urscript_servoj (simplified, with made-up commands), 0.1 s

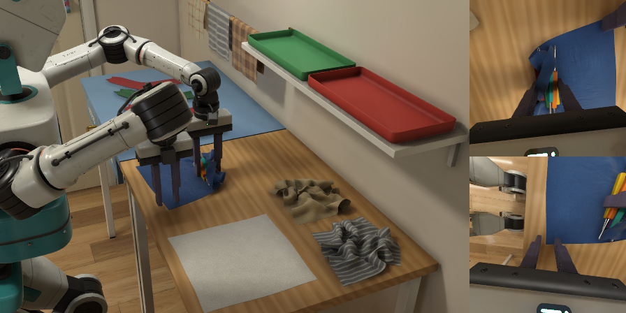R joints 123 22 -117 114 -66 67 -10, 371 -69 806, 0 0 -100, 100 0 0, 32. L joints 105 11 -108 74 -72 81 -31, 517 39 795, 0 0 -100, -100 0 0, 46. Torso joints 197. Base. Camera 96 -1138 1554, 34 80 -50, 92 -39 0
right: servoj([2.1429, 0.3829, -2.0420, 1.9852, -1.1461, 1.1748, -0.1789])
right: rq_move(191)
left: servoj([1.8376, 0.1980, -1.8773, 1.2996, -1.2509, 1.4090, -0.5389])
left: rq_move(163)
set_torso([0.197])
set_base([0.000, 0.000, 0.0000])

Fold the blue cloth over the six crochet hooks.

left: servoj([1.8400, 0.1983, -1.8756, 1.2991, -1.2491, 1.4118, -0.5392])
left: rq_move(103)
set_base([0.000, 0.000, -0.0004])
